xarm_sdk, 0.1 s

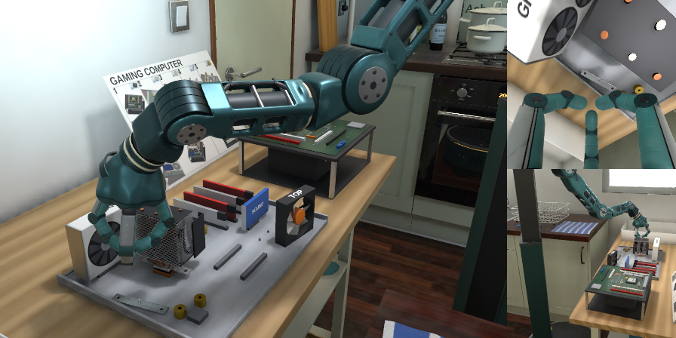R 613 207 103, 14 6 -99, -92 37 -10, 15, tips 0 -17 136, 13 8 136, -13 8 136. Base. Camera 431 759 488, 0 -91 -41, -100 0 0
arm.set_servo_cartesian([612.8, 207.0, 103.0, -174.0, 6.0, -111.2])
arm.set_gripper_position(86)
arm.move_thumb(0.0, -16.5, 136.2)
arm.move_index(13.4, 7.7, 135.8)
arm.move_middle(-13.4, 7.7, 136.0)
base.move(0.0, 0.0, 0.0)

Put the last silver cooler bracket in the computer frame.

arm.set_servo_cartesian([610.6, 208.2, 95.6, -175.3, 3.6, -103.3])
arm.set_gripper_position(87)
arm.move_thumb(0.0, -16.7, 135.7)
arm.move_index(13.2, 7.3, 135.5)
arm.move_middle(-13.2, 7.4, 135.6)
base.move(0.1, 0.0, 0.0)
